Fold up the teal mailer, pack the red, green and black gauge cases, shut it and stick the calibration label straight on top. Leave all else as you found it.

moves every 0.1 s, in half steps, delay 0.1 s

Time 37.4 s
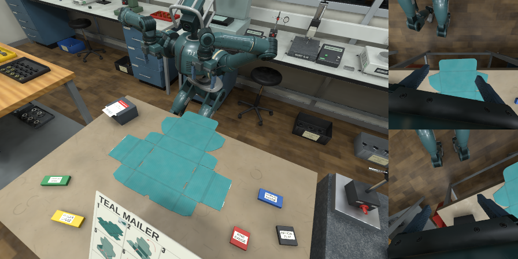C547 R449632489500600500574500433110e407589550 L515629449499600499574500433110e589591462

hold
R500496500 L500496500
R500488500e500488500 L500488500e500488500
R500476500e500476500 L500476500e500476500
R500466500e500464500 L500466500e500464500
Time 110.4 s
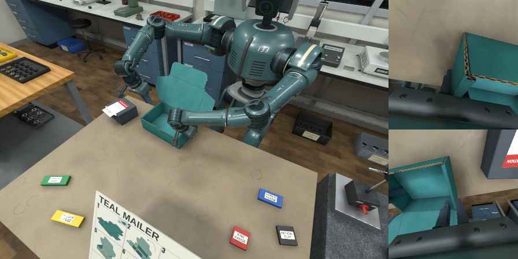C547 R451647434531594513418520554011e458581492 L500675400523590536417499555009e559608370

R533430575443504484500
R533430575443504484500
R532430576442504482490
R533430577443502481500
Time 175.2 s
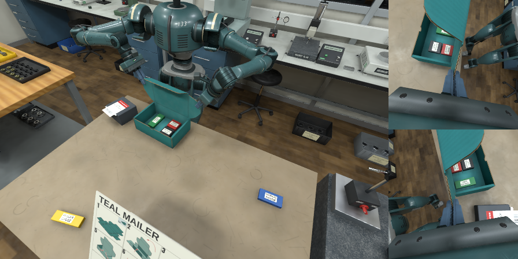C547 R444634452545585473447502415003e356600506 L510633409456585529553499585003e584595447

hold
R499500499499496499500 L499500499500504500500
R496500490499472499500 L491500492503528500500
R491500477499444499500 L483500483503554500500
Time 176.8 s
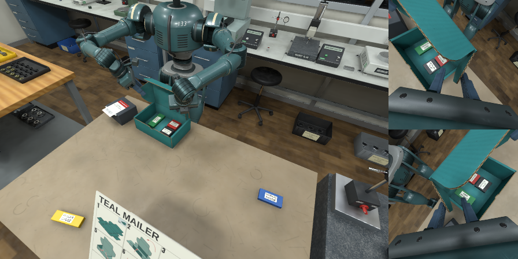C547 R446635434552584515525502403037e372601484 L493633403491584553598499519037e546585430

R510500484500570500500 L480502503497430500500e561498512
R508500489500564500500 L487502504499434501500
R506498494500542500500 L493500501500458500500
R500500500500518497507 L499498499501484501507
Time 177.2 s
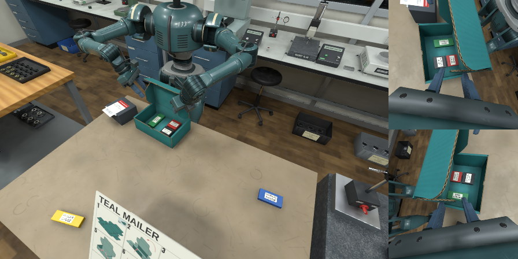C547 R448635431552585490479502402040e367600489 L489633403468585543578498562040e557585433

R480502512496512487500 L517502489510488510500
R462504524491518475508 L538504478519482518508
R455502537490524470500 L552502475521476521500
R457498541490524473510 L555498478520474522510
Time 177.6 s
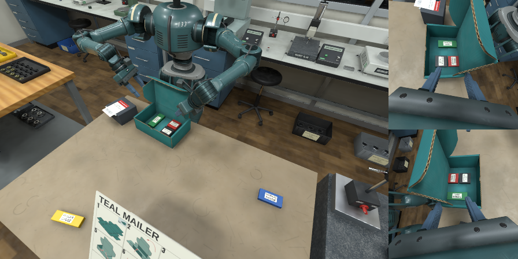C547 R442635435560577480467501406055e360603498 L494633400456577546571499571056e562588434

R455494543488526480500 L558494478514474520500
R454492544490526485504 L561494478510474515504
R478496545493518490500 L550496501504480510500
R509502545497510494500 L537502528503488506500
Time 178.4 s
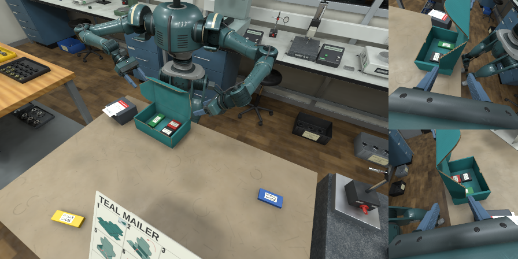C547 R440635453565564459447500415068e349604527 L512633406435565541553500585068e584593447

L500502503
hold
R500500500
hold
R504500499 L496498501
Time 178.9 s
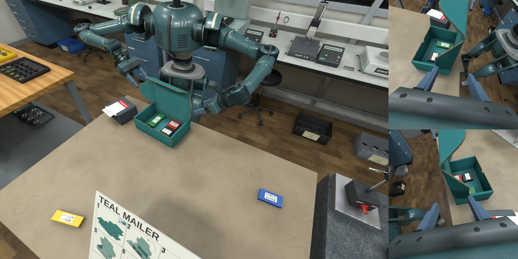C547 R441635453565564459447500415068e349604527 L512634407435565541553500585068e586593448

R525498491500502500500 L477498512500502500500
R548496480501504499503 L456498519500502500503
R552494467508510494500 L445496522508494494500e486490486
R543494459517518489496 L445494519517484489500
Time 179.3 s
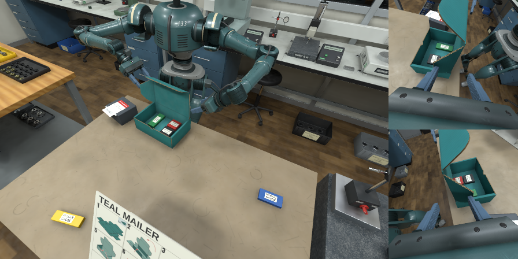C547 R446635452564564459446500416070e351606520 L507633409436565541554500584068e585593448

R535494459527528481500 L446492515525472483500
R526494459534536477489 L452494509534464477490
R508504455538538476500 L456506488538462476500
R490518451536538474503e510508484 L459518471538462476500
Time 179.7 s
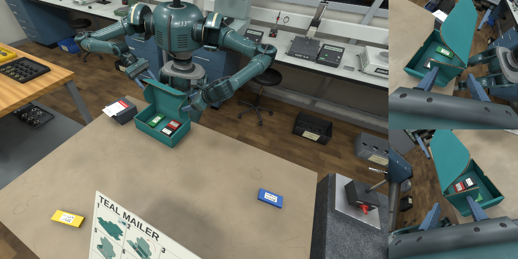C547 R454634443564565458432522430059e357609508 L496632412436565541536478591063e581591445

R481530451538538473500 L461528465536460474503
R483536455539540474504 L464536468538460473507
R487540462538538476500 L469542472538460476500
R488542466534536477506 L473546476534464477506
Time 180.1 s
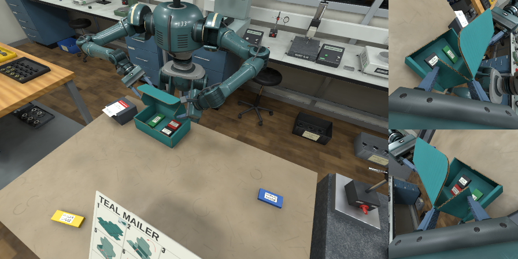C547 R451639433564564458423552463066e359612505 L488637406436565542503448585066e571591438

R480544472524526484500 L483546472522476483500
R470542479511512491500 L491542463511488491500
R465538488 L501542462
R465536493500500500500 L508538466500498500500
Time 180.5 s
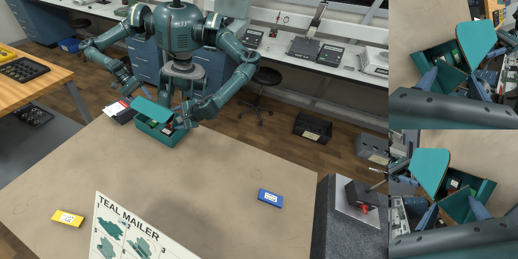C547 R447648427564564458426566488072e360617505 L484646399436564542482434573072e562595434

R475524497 L510526479
L506512489
R497502500
hold
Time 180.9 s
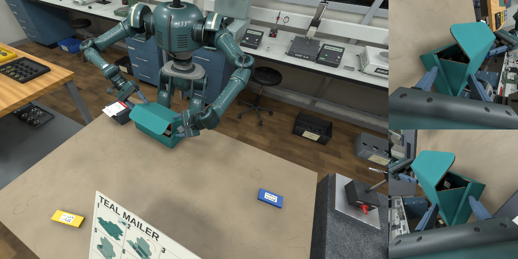C547 R442653426564564458426566488072e359618508 L485652394436564542481434572072e558599433

hold
R499474521500502503500 L518474498499500499500e516474504
R503452542500504506507 L531444502496504496500e528456508
R532454553503512514500e497484494 L514424508487516490500
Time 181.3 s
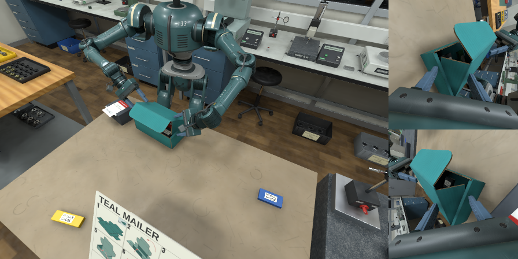C547 R441650428563565457425565489072e358617509 L488648394436565542481434573072e559597433

R561476552506522525513e524512456 L487422513477528483500
R581488543509532534500 L472420514467538479500
R590494540512538537510 L471418519460544478503
R594512530516542541500 L469432523456550479500
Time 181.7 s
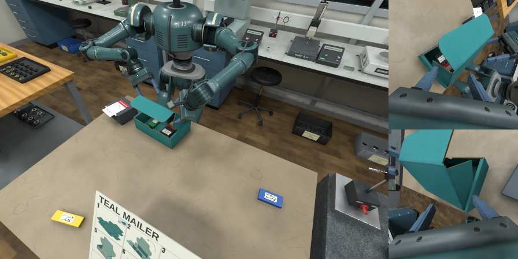C547 R455645439540578452413549507093e363616500 L485631397455580539492452587072e558584433

R591528516520544542509 L466448523453552479500
R588546499524544541500e676484389 L458466523449554484500e465440507
R579562485527542538504e662458418 L449484526446556489500
R562568474523534531500e632458448 L435502532445558494500
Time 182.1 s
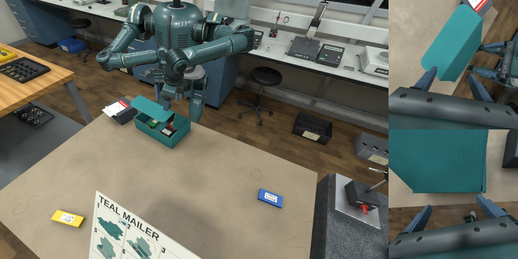C547 R474652441500591459410518540110e395615472 L477621403479596519524486596075e551570434

R539566466519526521500 L423518533445556499500
R515556467511516511500 L435518526459542502500
R495540473 L470508513482518502500
R490524482501500499500
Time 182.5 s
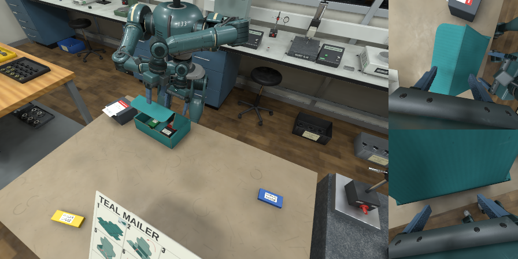C547 R481665435480594471418500557110e418612465 L463624409482598492555517582075e544564435

R493512490
L500500500501500501500
L500500500
hold
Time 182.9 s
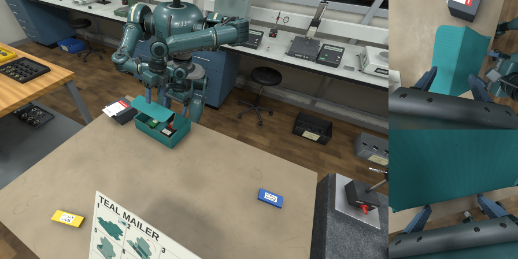C547 R480667433481594472417500556110e417613466 L463624409482598491555518581075e544564435

hold
L500504500500500500497
L503522503497500503500
L504540504494500503497
L499548496
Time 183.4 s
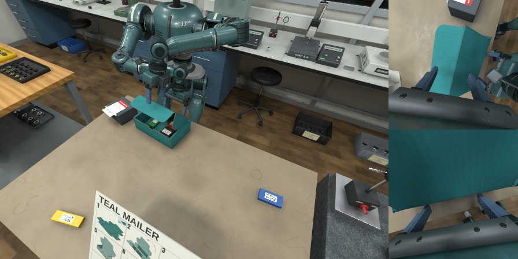C547 R480667433481594472417500556110e417613466 L463626409481598491555519581072e545565435

L489550486501500499497
L486548480507500496500
L489546483513500493490
L494538492524500484500
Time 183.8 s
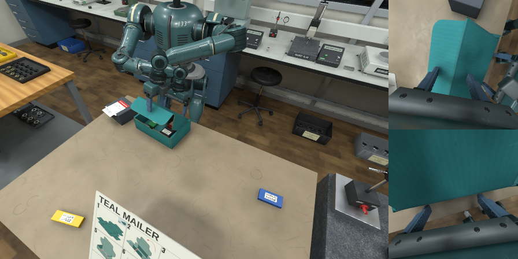C547 R480667433481594472417500556110e417613466 L462636407482598491555518582066e542570432

L499530499535500476484
L503524506539500471500
L504518507536498474500
L503516506528498480497
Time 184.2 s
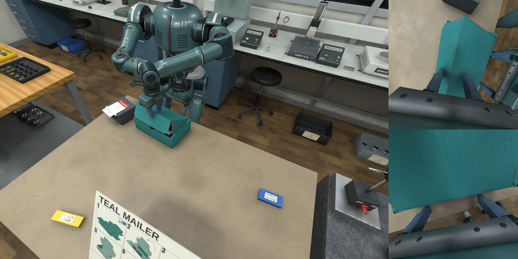C547 R480667433481594472417500556110e417613466 L461643406497599513556491582043e529577431

L501516501521500487500
L499522499518500487503
L496528496520500486500
L497520497515500490500e442516516
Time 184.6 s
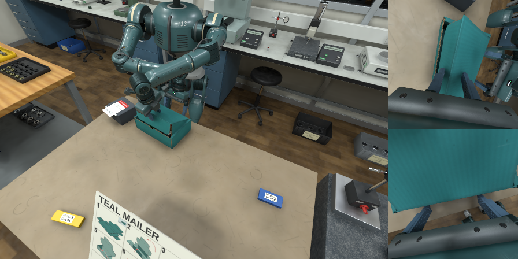C547 R480667433481594472417500556110e417613466 L461646405508595530553470579044e517584432

Le468486510
L503500503e483474506
Le489476506
L503502503e486478506
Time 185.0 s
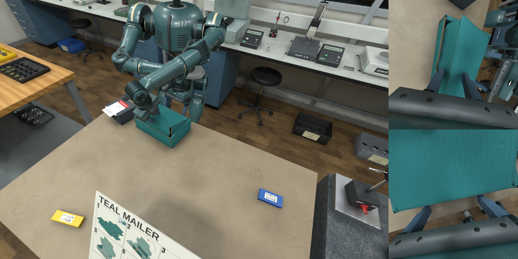C547 R480667433481594472417500556110e417613466 L460648405511592536552463577044e508583434

Le486478509
Le483480509
L503506500504500496503
L500512497507500493500
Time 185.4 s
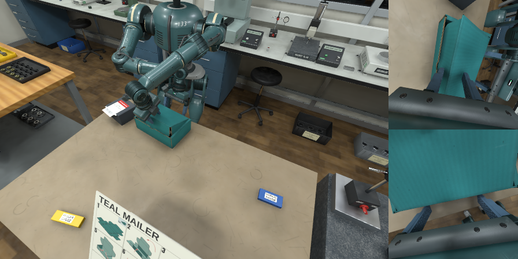C547 R480667433481594472417500556110e417613466 L460649405511593536552464577044e505579436

L499520496511500491500
L497518497511500491504
L497512497503500497500
L497506497492500506500
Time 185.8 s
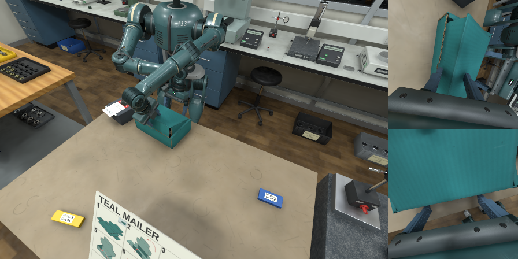C547 R480667433481594472417500556110e417613466 L460651404516589542550456574051e496591439

L501500496485500510500
L501500496483500511500
L500500494482500513509
L496500490475500517500e562454485
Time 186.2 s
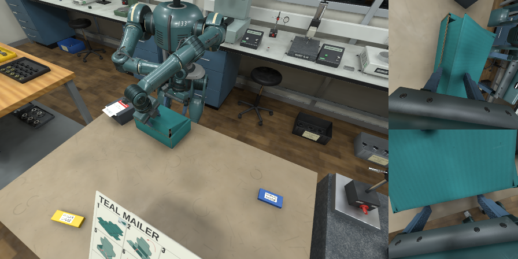C547 R480667433481594472417500556110e417613466 L460652403511593534553465578051e504581436

L494498489469500520508e576460485
L491506486471500522500e568476488
L491516489473500519500e549490490
L491526492482500513500e535512490
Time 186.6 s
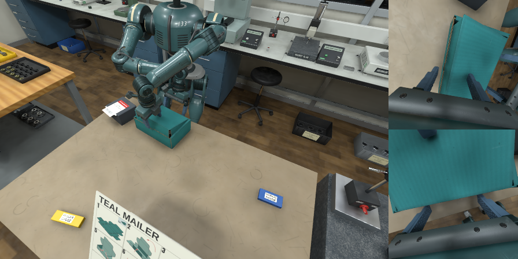C547 R480667433481594472417500556110e417613466 L459652402498599515556489582068e517573433

L494532494490502507500e520524491
L497534497
L499528499
L499516499
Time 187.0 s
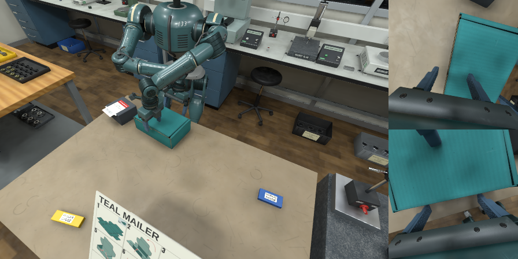C547 R480667433481594472417500556110e417613466 L457658400492600506556500583068e522576432

L500508500
hold
hold
R511468517 L500486500
R519434529500498500500e508458489 L499464499
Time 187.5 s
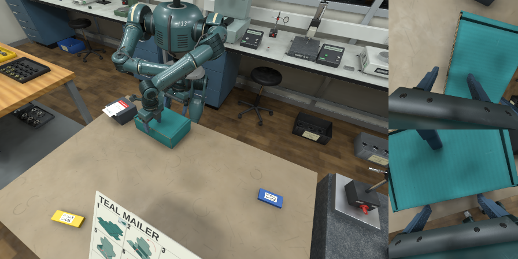C547 R480667433481594472417500556110e417613466 L457659400492600506556499583068e521577432

R499418521493492499500e486426486 L499448499
R469424503487486496493e449428495 L500448500
R426448484480474492500e396452515 L500470500
R396468471472464486491 L500490500
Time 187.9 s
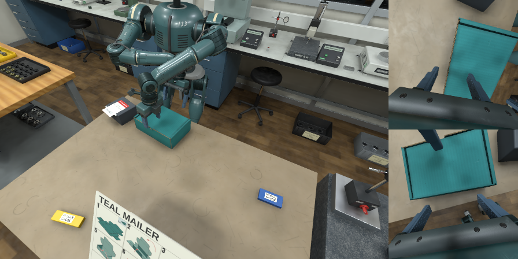C547 R479652437484593466414504551107e412601464 L457650400492599506556500583068e523572433

R385478469469460483500
R385480472469460481495
R387486473471460478500
R385490474474458475495e363508649
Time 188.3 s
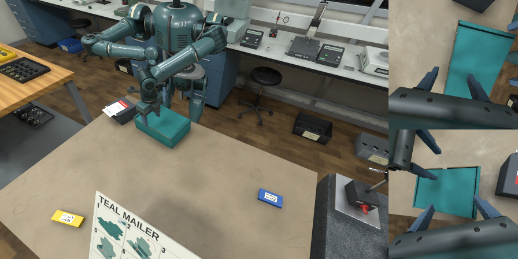C547 R456646431508583445405523522093e378598478 L457648400492599506556500583068e523571433

R387494476478458473500e391500651
R394496480480460472495e425482631
R414498483483468475500e454478595
R432494484487478479500
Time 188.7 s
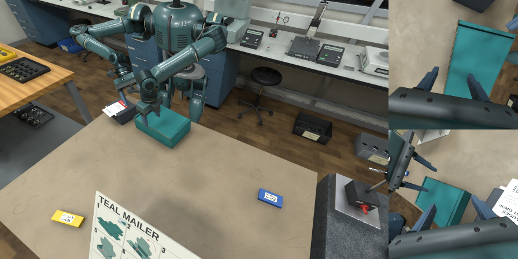C547 R432645426541569440410543488083e354598509 L457649400492599506556500583068e523572433

R443498486491480483500
R446502489493480485494e493534533
R440504489494478483500e499560530
R429508489496474479500e506568520
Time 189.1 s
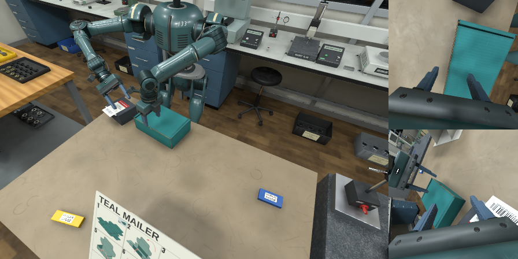C547 R419644423559557443420553472077e351599519 L457648400492599506556500583068e523571433

R426506489493472476495
R429506489494472475500
R428508488497472475500
R429508489498472476500
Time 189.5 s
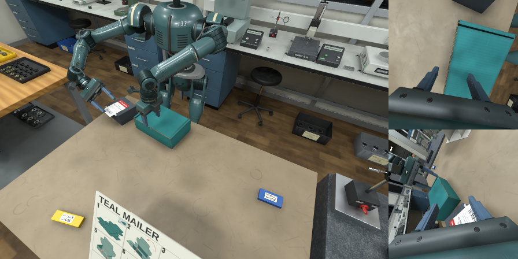C547 R403646420577544454437564456072e353611520 L457648400492599506556500583068e523571433

R450506493498480484500
R475502497
hold
R500500500500500500500
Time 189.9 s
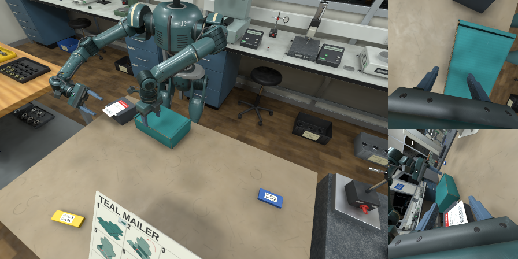C547 R392647419588533466453571447072e357616511 L457649400492599506556500583068e523571433

hold
hold
hold
hold
R503518503501500501487
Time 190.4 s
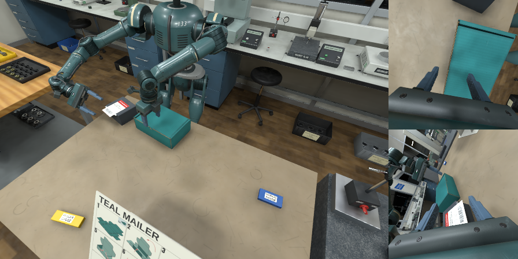C547 R392647419588533466453571447072e357616511 L457648400492599506556500583068e523571433

R506534506500502500474
R507540507
R509538508500500500472
R513536513
